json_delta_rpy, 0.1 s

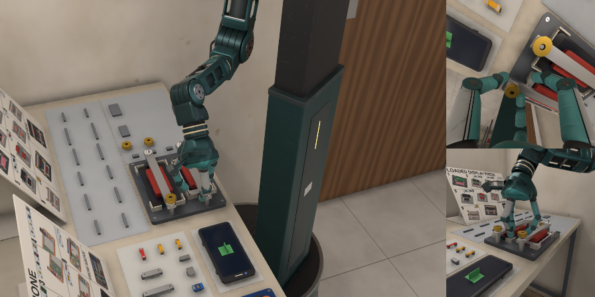R -43 387 70, 0 0 -100, 84 -54 0, 45, tips 0 -32 153, 26 15 152, -26 15 153. Base. Camera -660 1200 1030, 43 -64 -63, -82 -58 3

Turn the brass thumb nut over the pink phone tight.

{"arm": {"position": {"x": -14.2, "y": -8.3, "z": -0.1}, "rotation": {"roll": 0.1, "pitch": -0.2, "yaw": 0.7}, "grip": 0.29}}
